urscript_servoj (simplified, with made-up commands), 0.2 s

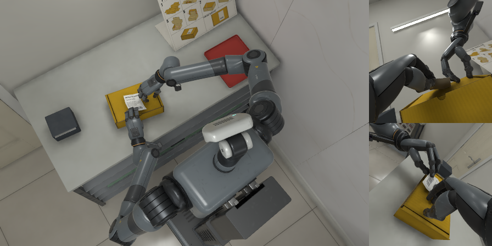R joints 50 49 -73 96 85 -36 -30, 540 -50 96, 2 5 -100, 24 97 5, 23, tips 16 25 124, 25 65 124, 6 65 125, -14 66 121. L joints 3 35 -54 102 76 41 -42, 517 48 119, 79 -42 -44, -47 4 -88, 0, tips 16 -43 123, 24 -51 125, 6 -52 123, -13 -46 120. Torso joints 779. Base. Camera -35 257 1572, 24 -23 -94, -61 -79 4
right: servoj([0.8768, 0.8576, -1.2715, 1.6831, 1.4824, -0.6296, -0.5207])
right: rq_move(193)
right: set_thumb([0.016, 0.025, 0.124])
right: set_index([0.025, 0.065, 0.124])
right: set_middle([0.006, 0.065, 0.125])
right: set_ring([-0.014, 0.066, 0.121])
left: servoj([0.0439, 0.6131, -0.9488, 1.7838, 1.3236, 0.7143, -0.7373])
left: rq_move(255)
left: set_thumb([0.016, -0.043, 0.123])
left: set_index([0.024, -0.051, 0.125])
left: set_middle([0.006, -0.052, 0.123])
left: set_ring([-0.013, -0.046, 0.120])
set_torso([0.779])
set_base([0.000, 0.000, 0.0000])

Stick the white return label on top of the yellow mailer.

right: servoj([0.8719, 0.8541, -1.2731, 1.6765, 1.4860, -0.6259, -0.5272])
right: rq_move(190)
right: set_thumb([0.018, 0.024, 0.125])
right: set_middle([0.006, 0.066, 0.124])
left: servoj([0.0825, 0.6051, -0.9674, 1.7276, 1.2995, 0.7170, -0.6866])
left: set_thumb([0.019, -0.057, 0.117])
left: set_index([0.023, -0.042, 0.120])
left: set_middle([0.006, -0.050, 0.122])
set_base([0.000, 0.000, 0.0001])
